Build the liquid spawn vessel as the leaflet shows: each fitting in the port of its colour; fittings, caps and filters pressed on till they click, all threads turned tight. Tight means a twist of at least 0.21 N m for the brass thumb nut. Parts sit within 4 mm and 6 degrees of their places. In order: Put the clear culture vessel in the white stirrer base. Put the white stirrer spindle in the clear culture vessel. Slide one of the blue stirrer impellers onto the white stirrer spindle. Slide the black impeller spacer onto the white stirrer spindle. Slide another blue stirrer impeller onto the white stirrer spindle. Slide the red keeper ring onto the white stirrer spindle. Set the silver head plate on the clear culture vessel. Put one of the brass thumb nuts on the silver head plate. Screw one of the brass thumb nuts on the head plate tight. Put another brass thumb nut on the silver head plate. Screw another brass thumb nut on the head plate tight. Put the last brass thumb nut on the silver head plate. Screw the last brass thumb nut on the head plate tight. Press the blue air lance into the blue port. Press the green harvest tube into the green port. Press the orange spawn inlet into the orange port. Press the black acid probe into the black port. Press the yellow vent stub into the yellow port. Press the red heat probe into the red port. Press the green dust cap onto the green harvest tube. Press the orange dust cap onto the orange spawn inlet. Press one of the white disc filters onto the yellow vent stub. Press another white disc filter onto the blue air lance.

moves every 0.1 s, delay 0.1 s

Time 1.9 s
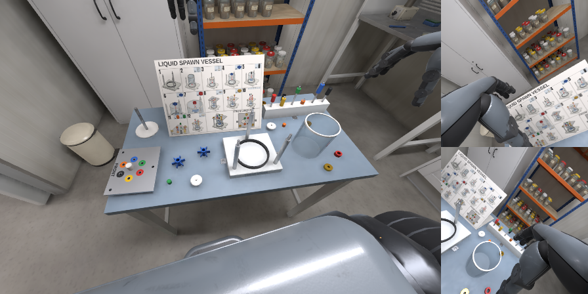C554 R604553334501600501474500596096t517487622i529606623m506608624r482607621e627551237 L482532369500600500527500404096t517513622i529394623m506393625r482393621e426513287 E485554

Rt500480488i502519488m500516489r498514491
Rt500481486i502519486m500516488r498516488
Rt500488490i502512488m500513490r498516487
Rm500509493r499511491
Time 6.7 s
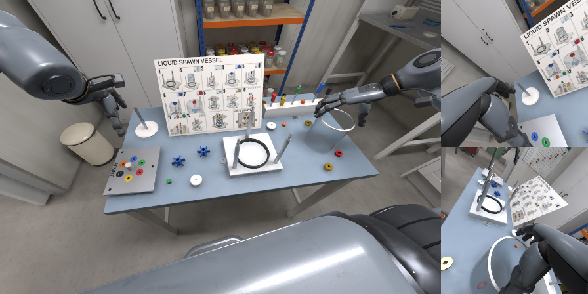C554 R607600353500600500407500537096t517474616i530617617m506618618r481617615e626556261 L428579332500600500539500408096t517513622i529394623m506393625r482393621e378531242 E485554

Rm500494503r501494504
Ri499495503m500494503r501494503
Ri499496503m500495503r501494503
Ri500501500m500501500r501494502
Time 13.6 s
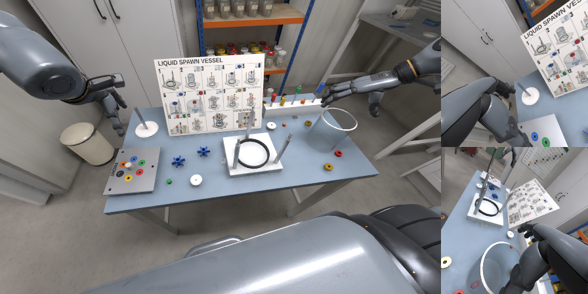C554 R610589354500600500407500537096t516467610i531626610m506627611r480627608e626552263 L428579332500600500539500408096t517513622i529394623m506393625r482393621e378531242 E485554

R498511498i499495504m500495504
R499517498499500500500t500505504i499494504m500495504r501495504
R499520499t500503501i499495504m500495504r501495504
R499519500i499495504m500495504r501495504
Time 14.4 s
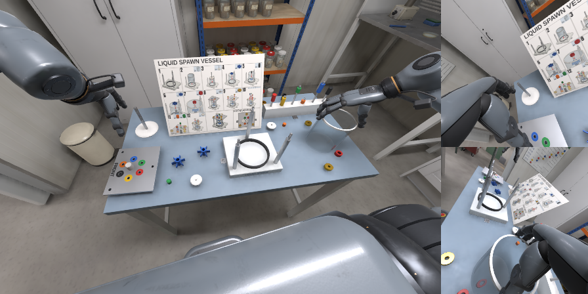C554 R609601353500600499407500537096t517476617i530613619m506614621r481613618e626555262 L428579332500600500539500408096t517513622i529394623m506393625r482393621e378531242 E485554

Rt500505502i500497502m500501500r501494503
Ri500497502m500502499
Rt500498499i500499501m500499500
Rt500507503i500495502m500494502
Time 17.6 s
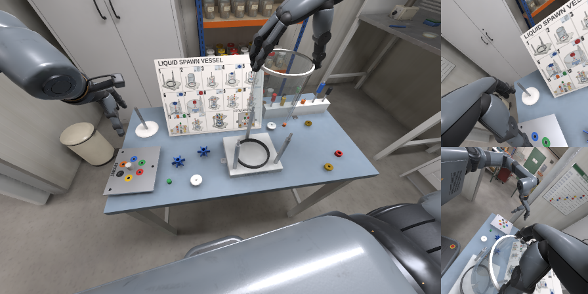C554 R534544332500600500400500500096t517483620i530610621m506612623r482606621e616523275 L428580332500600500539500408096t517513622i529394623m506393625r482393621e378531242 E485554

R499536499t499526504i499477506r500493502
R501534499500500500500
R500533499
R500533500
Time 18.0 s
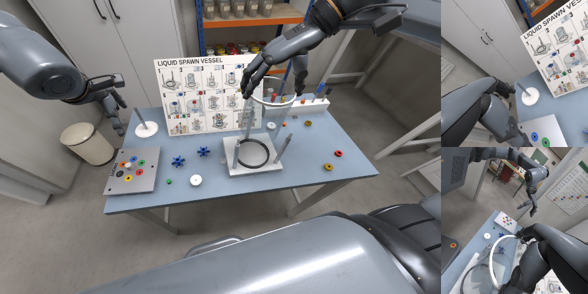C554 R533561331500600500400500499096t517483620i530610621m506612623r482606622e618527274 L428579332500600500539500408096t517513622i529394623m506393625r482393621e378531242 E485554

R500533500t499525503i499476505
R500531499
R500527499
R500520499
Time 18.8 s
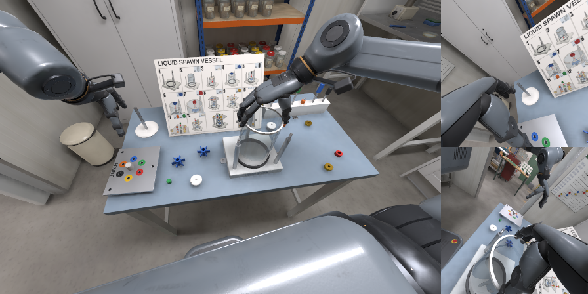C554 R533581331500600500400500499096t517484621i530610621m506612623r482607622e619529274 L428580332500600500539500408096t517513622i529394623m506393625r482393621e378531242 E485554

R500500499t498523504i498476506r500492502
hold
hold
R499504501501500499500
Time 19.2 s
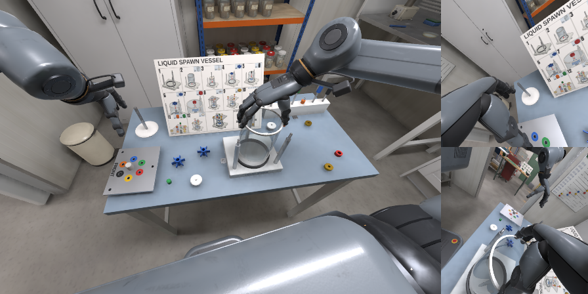C554 R533582331500600500400500499096t517483620i529609622m506612623r482606622e619529274 L428579332500600500539500408096t517513622i529394623m506393625r482393621e378531242 E485554

R498510502502500498500
R498514502
R499515501501500499500
R500513501
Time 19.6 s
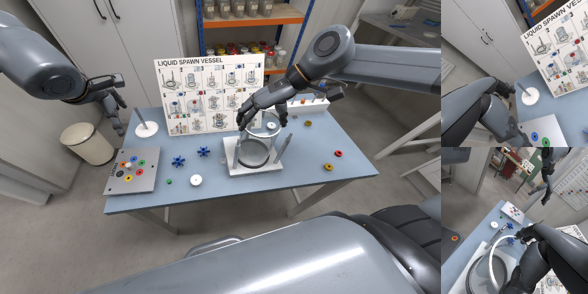C554 R532588332502600501400502498096t516482620i529609622m506611623r482605622e617527275 L428580332500600500539500408096t517513622i529394623m506393625r482393621e378531242 E485554

R500511500
R500510500
R500509500
hold
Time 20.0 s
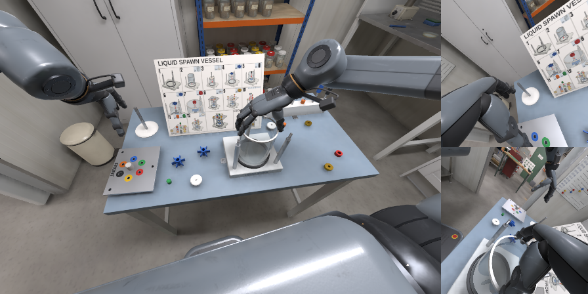C554 R532592332502600502400502498096t516482620i529609622m506611623r482605622e616526276 L428579332500600500539500408096t517513622i529394623m506393625r482393621e378531242 E485554

Rt499524504i499478505m500485502r500494501
hold
R500500500
hold
Lr500502500
Lr502520501
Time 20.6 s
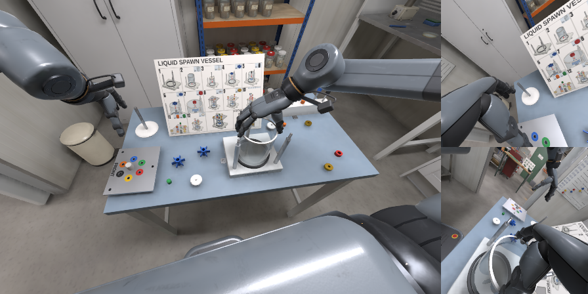C554 R532593332502600502400502498096t517483620i529609622m506611623r482605622e616526276 L428580332500600500539500408096t517513622i529394623m506393625r482394621e378531242 E485554

Rt499523504i499477505m500484502r500493502 Lr504551488
Lr505561459
Lr503542450
hold
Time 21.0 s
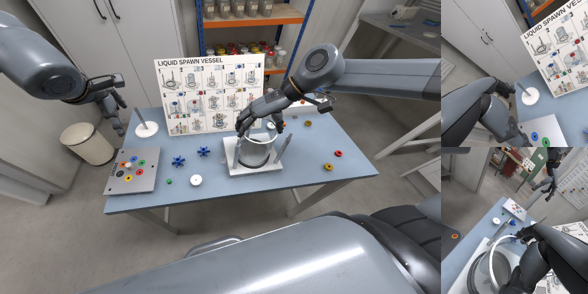C554 R532593332502600502400502498096t517482620i529609622m506611623r482605622e616526276 L428580332500600500539500408096t517513622i529394623m506393625r487459584e378531242 E485554

hold
Lr500500494
R500501500t499516504i499483505m500488502r500495501 L500498500t500497501i500502501m500503500r500499495
R500500500500499500500t500505502i500494502m500496501r500498500 L499490502t500492502i499508501m500508500
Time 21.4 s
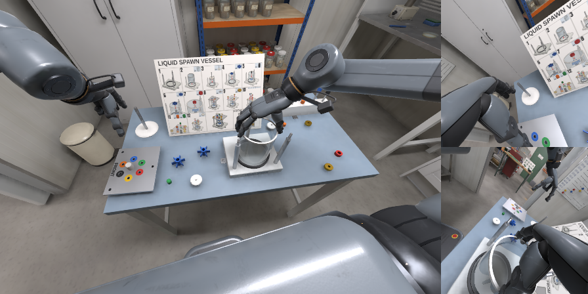C554 R532593332502600502400502498096t517482620i529609622m506611623r482605622e616526276 L428579332500600500539500408096t517512622i529394624m506394625r487460568e378531242 E485554

R500500500500498500500t500499500i500501500m500501500r500501500 L498482507t500488502i499511501m500512500
Rt500500499i500501499m500502499r500502499 L495482523t500490501i499512500m500512500
R501500500t500500499i500502498m500502498r500503499 L491488541t500489500i499511500m500512500
Rt500499499i500502499m500502498r500503498 L488503552t500491500i499512500m500512500
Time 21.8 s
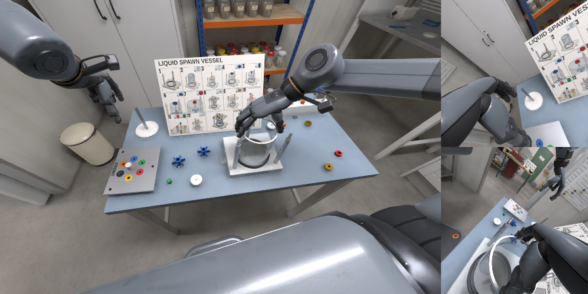C554 R532593332502600502400502497096t517480618i530611620m506613622r482607621e616526277 L425572342501600500539500408073t517499624i528410625m506409625r487460566e380532250 E485554

R500498501t500495496i501505496m500505496r499507496 L487518555t500490500i499512500m500512500
R500490500t500490496i501510493m500510493r499511493 L487528552t500490500i499511500m500512500
R500479500t500490493i501511492m500511492r499513491 L488531547t500491500i499510500m500511500
R502469501499503501500t500493494m500507494r499510492 L491528537t500491500i500505500m500505500
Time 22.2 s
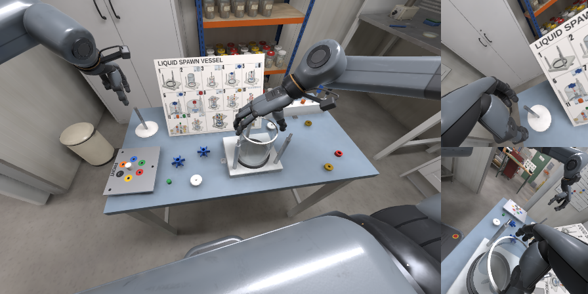C554 R532587332502600502400502497096t516470614i531622613m506624614r481620612e617527275 L419584367501600499539499408044t517486624i526425625m506425625r487460566e386538264 E485554

R506463504498506502500r499506495 L493522527t500500499i500501500m500501500
R520465512498510502500t500500498e508512491 L495517517t500491499i499507499m500506499r500500499
R536470521499514501500e508514489 L497512510t500499500i500502500m500502500r500500501
R546480527499515500500e508514489 L499508505t500496500
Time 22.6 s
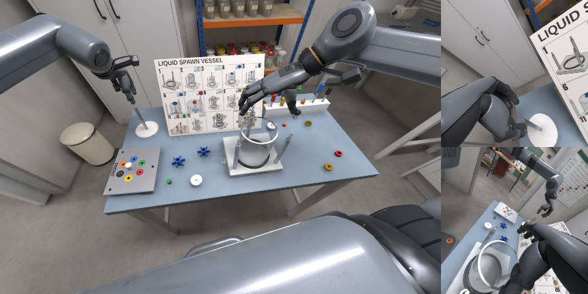C554 R541574338499600500401499512096t516469610i531624611m506625612r480624609e621532271 L417590373501600499539499408034t517480623i526430624m506429624r487460566e389542270 E485554

R551488531500515499500 L500505502t501488498i500504499m500505499r500500499
R551495532500515499500 Lt500498500i500499500m500499500r500500499
R551499532500514499500 L500501501m500499500
R552502533500514499500 Lr500500501
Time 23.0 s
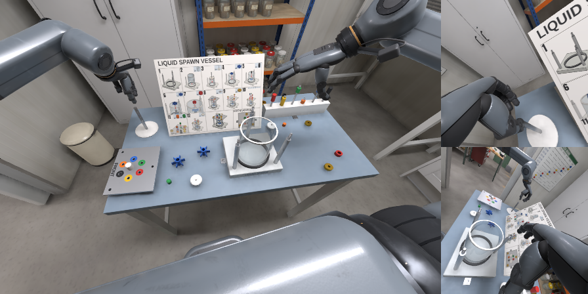C554 R563570352499600500406500534096t517469610i531624611m506625612r480624609e623536269 L417592374500600500539500408031t517476623i526429624m506429624r487460566e389543270 E485554

R552504533500514499500
R552506533500514499500
R552507532501514499500 L500500499
R552509532501515499500
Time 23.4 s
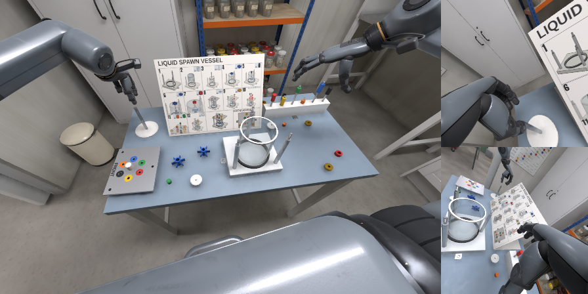C554 R585572366499600499415500553096t517469610i531624611m506625612r480624609e621534271 L417592374500600500539500408034t517478624i526428625m506428624r487460567e389543270 E485554

R551510532500515499500
R548511530500515499500
R542512527501514498500
R531512520501512498500
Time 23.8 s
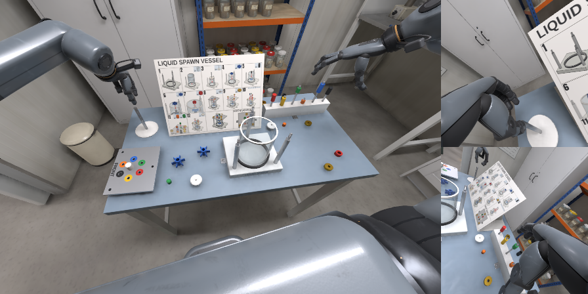C554 R606577379499600499429500570096t517469610i531624611m506625612r480624609e615525278 L417592374500600500539500408034t517478624i526428625m506428624r487460567e389543270 E485554

R520510513501510499500
R510506506
hold
hold
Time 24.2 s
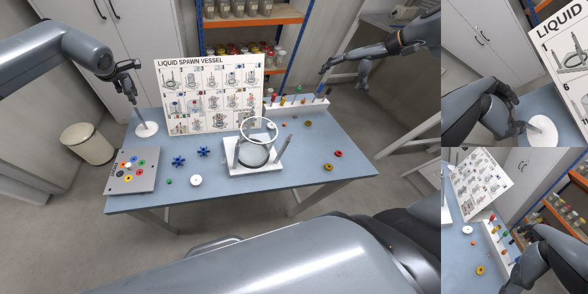C554 R611580382500600500435500576096t517469610i531624611m506625612r480624609e613524281 L417592374500600500539500408034t517478624i526428625m506428624r487460567e389543270 E485554

hold
hold
L498506497t500496500i500503500m500502500
L497513493t500494500i500505500m500504500
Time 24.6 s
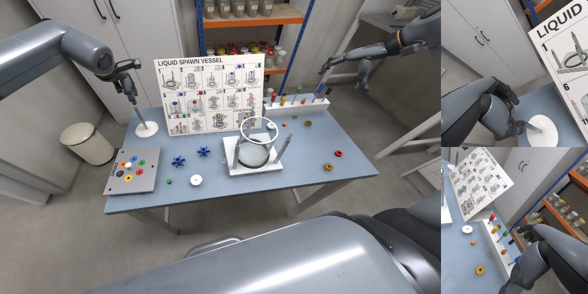C554 R611580382500600500435500576096t517469610i531624611m506625612r480624609e613524280 L417593373500600500539500408031t517476624i526429625m506429624r487460567e389543270 E485554

L497519494m500504500
L498521497t500495500i500505500m500504500
L499520499t500496500i500505500m500504500
L500516499t500496500i500505500m500504500
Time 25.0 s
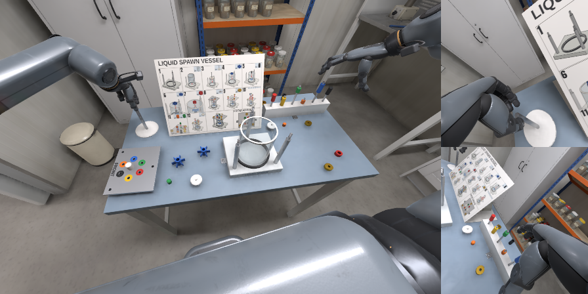C554 R611579382500600500435500576096t517469610i531624611m506625612r480624609e613524280 L416601372500600500539500408020t517471624i525435625m506434624r487460567e388546269 E485554

L500508500t500496500i500505500m500504500
Lt500496500i500505500m500504500
Lt500496500i500505500m500504500
R500500500 Lt500496500i499505500m500505500
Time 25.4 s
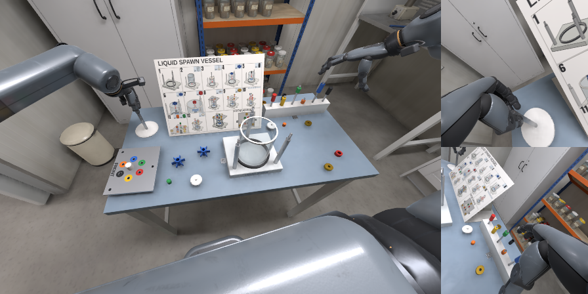C554 R611579382500600500435500576096t517469610i531624611m506625612r480624609e613524280 L416603372500600500539500408010t517466624i525441625m506439624r487460567e388547269 E485554

Lt500495500i499506500m500505500
Lt500495500i499506500m500502500
Lt500495498i500502499m500502499
L500499499t501486494i500506496m500506496r500500497
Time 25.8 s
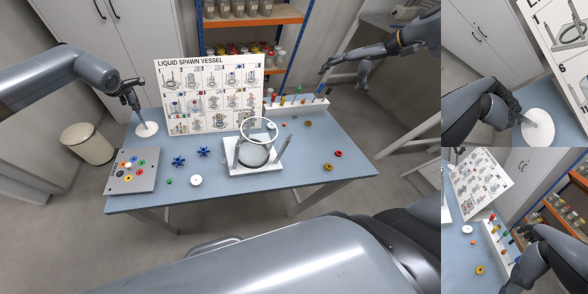C554 R611580382500600500435500576096t517469610i531624611m506625612r480624609e613524281 L416603372500600500539500408003t517463624i524446625m506441625r487460567e388547269 E485554

L500491499t502482492i499507496m500509495
L501479499t502484494r500500497
L506464496500501500500t502484494m500511496r500500497
L512454491t501486495m500510496r500500497
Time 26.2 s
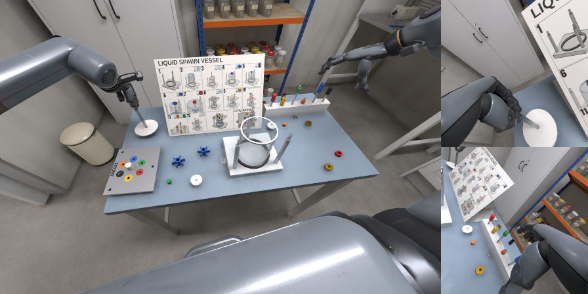C554 R611580382500600500435500576096t517469610i531624611m506625612r480624609e613524280 L417595371500600500539500408000t517461623i524448623m506441624r487460563e388544268 E485554

L521451485500502500500t501483494i499507498m500511495r500500497
L528452480500502500500t502481492i499508497m500513494r500500497
L534457477500503501500t502478490i499509496m500514493
L539460476500503500500i499507497r500499497
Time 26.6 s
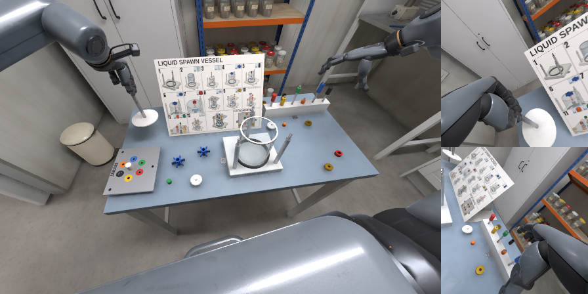C554 R611580382500600500435500576096t517469610i531624611m506625612r480624609e613524281 L429575363500600501536501407000t518460622i524450623m506441625r487459559e388535266 E485554

L543465475499502500500m500515492
L546468475499503500500
L548471475499503500500t502479491i499509496r500499499
L549474476499503500500
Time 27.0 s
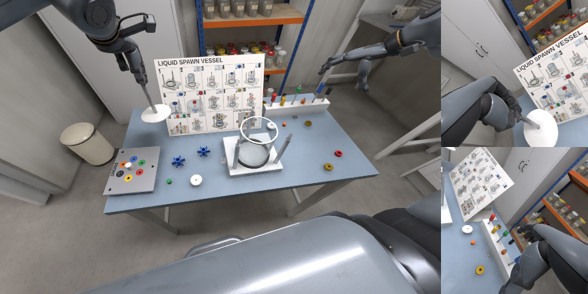C554 R611580382500600500435500576096t517469610i531624611m506625612r480624609e613524280 L449560352500600500532500405000t517460622i524449623m506441625r487458557e392528269 E485554

L550476477500503500500
L552478478500503500500
L553481479499503500500e528481518
L555482481499503500500
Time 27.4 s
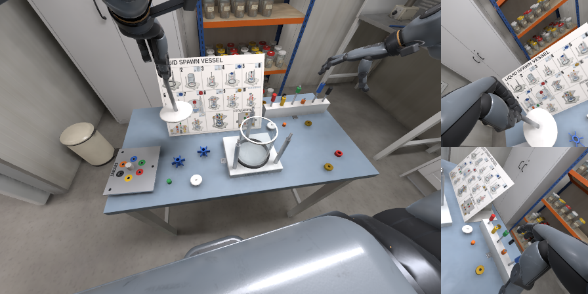C554 R611580382500600500435500576096t517469610i531624611m506625612r480624609e613524280 L472551343500600500528500404000t517460623i524450623m506441625r486458557e402521277 E485554

L556484483500503500500
L557487485500503500500
L557490487500503499500
L558492489500504499500
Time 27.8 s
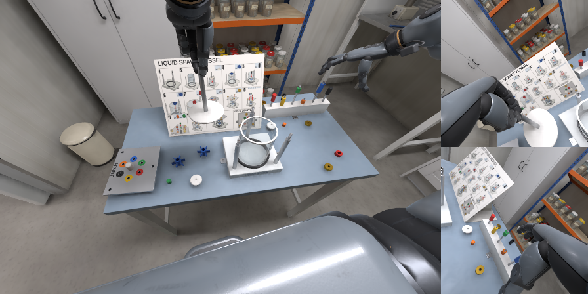C554 R611580382500600500435500576096t517469610i531624611m506625612r480624609e613524280 L497545336500600500524500403000t517460623i524450623m506441625r486458557e419514285 E485554

L559495492500504500500
L559500495500504500500
L556507498500504500500
L549513501501504499500
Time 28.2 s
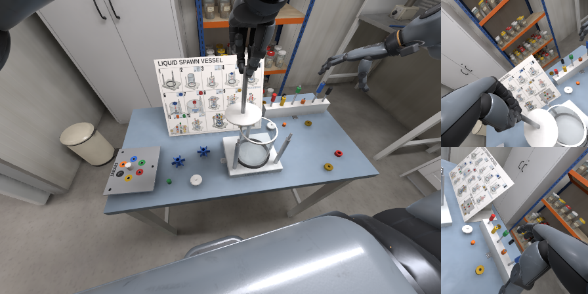C554 R611580382500600500435500576096t517469610i531624611m506625612r480624609e613524280 L522545334499600499518499402000t517460623i524450623m506441625r486458557e441511290 E485554

L534519502501503499500
L518521503500502499500
L506518502
L500513500
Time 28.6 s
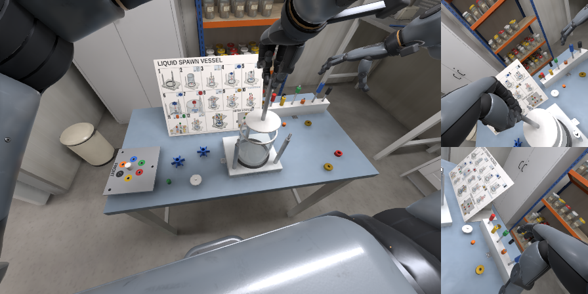C554 R611580382500600500435500576096t517469610i531624611m506625612r480624609e613524280 L533554335500600499515499401000t517460623i524450623m506441625r486458557e450514291 E485554

L499508500
L499505500
hold
hold
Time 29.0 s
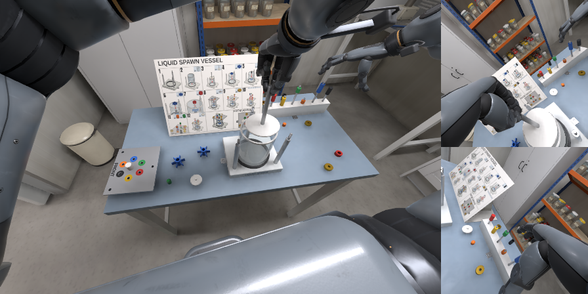C554 R611580382500600500435500576096t517469610i531624611m506625612r480624609e613524280 L533557335500600499515499401000t517460623i524450623m506441625r486458557e449516292 E485554

hold
hold
L500501499501500501500
L500502498502500501500
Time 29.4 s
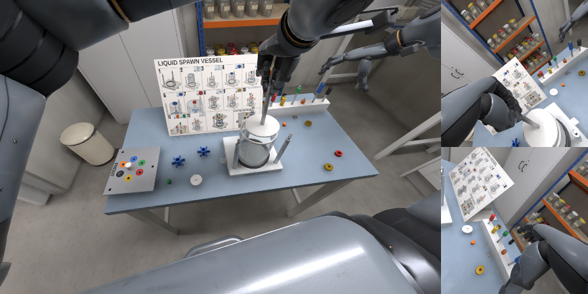C554 R611580382500600500435500576096t517469610i531624611m506625612r480624609e613524280 L533557335500600500515500401000t517460623i524450623m506441625r486458557e449515292 E485554

L500503496503500502500
L500503495504500502500
L500505496503500502500t502480491m500516492r500499500
L500506497502500502500
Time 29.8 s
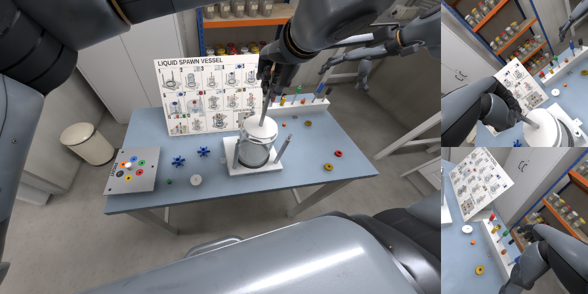C554 R611580382500600500435500576096t517469610i531624611m506625612r480624609e613524281 L533559334497600505514505401000t517460623i524450623m506441625r486457557e450515292 E485554

L500507498
L500508499
L499510500
L499509500
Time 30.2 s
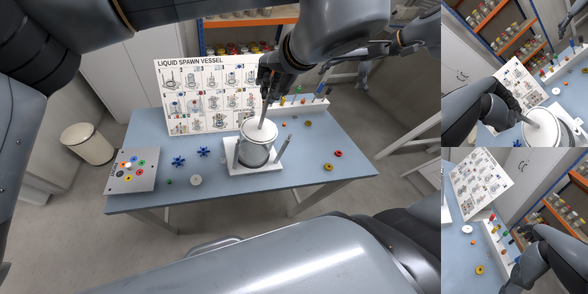C554 R611580382500600500435500576096t517469610i531624611m506625612r480624609e613524280 L533563333496600506515506401000t517460623i524450623m506441625r486457557e450516292 E485554

L500505500
hold
hold
hold
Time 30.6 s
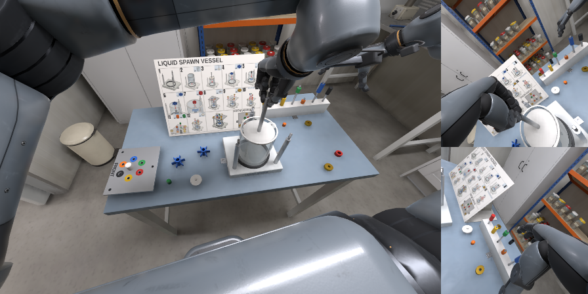C554 R611580382500600500435500576096t517469610i531624611m506625612r480624609e613524280 L533564333496600505514506401000t517460623i524450623m506441625r486457557e450516292 E485554

L499509499
L499520499
L500528500e499515506
Re502504499 L500533500
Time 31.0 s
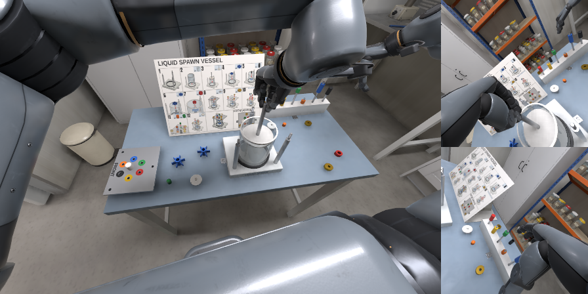C554 R611580382500600500435500576096t517469610i531624611m506625612r480624609e613524281 L533572333496600505514506401000t517460623i524450623m506441625r486457557e450520294 E485554

L500534500
R501500499500501500500 L500534499
L500533499
L500531499
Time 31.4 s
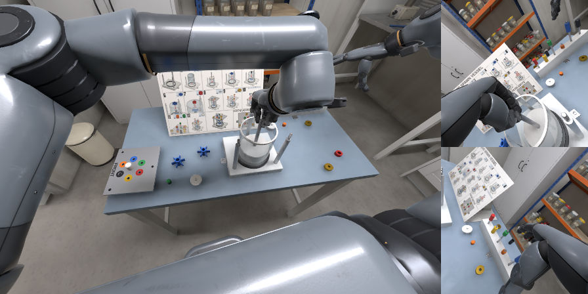C554 R611580382500600500436500577096t517469610i531624611m506625612r480624609e614525280 L533589333496600505515506401000t517460623i524450623m506441625r486457557e450526296 E485554

L499524499
L500516500
L500508500
hold
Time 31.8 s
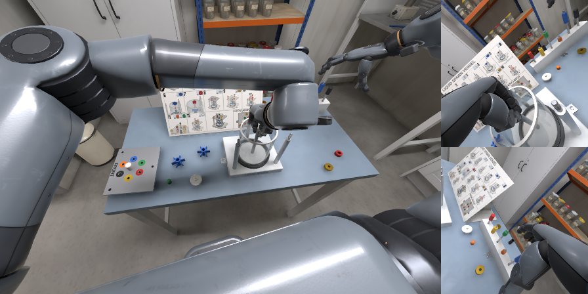C554 R611580382500600500436500577096t517469610i531624611m506625612r480624609e614525280 L533595333496600505515506401000t517460622i524452622m506441625r486457557e451530297 E485554

Lt502480492i500505498m500517491
hold
Lt501485494i500504498m500513493
L499500500500499500500t500495498i500501499m500505498
L499499500500498500500t500501500i500499500m500499500
Lt500501500i500498500m500499500
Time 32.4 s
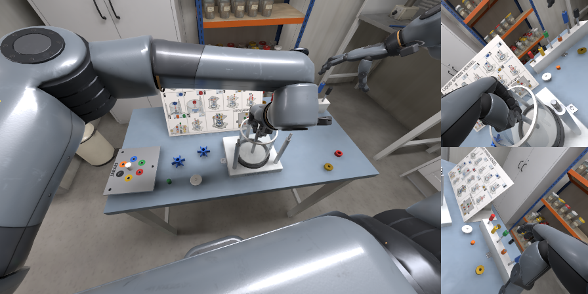C554 R611580382500600500436500577096t517469610i531624611m506625612r480624609e614525280 L532595333496600505516506401000t517461623i524452622m506440625r486457557e452529297 E485554

Lt500501500i500498500m500498500
Lt500502499i500497500
L500498500t500505500i501491501m500495499r500501501
L500490500t500510500i502481502m500491499r500501505
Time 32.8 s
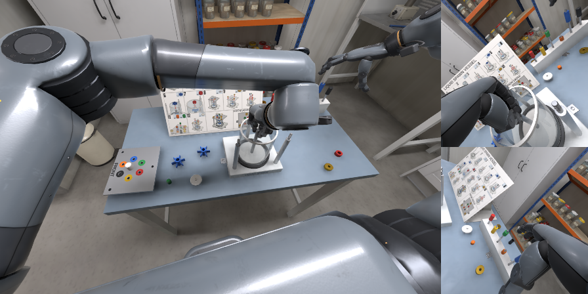C554 R611580382500600500436500577096t517469610i531624611m506625612r480624609e614525280 L532595333496600505516506402003t517463622i524450622m506437625r486457557e452529297 E485554

L499480500500500499500t500510501i502479502m500491499r500501505
L497472500497503497500i501488502m500496500r500501505
L491468501494506496500i500498501m500502501r500501505
L477463501496509497500r500501504
